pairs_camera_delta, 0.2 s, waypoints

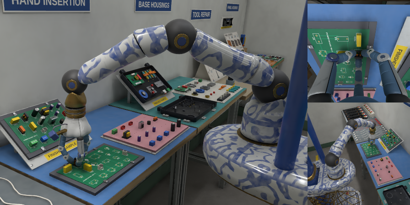R -242 179 976, -5 95 31, -50 -30 81, 16, tips 0 -16 146, 14 8 146, -14 7 146. Base. Camera 510, 5 -95 -31

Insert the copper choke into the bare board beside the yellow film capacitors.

position x=+1 y=+2 z=+1 grip=-15 thumb thumb_x=+0 thumb_y=+2 thumb_z=-1 index index_x=-2 index_y=-2 index_z=-1 middle middle_x=+2 middle_y=-1 middle_z=-1 | base forward=+0 left=+0 turn_left=+0.0
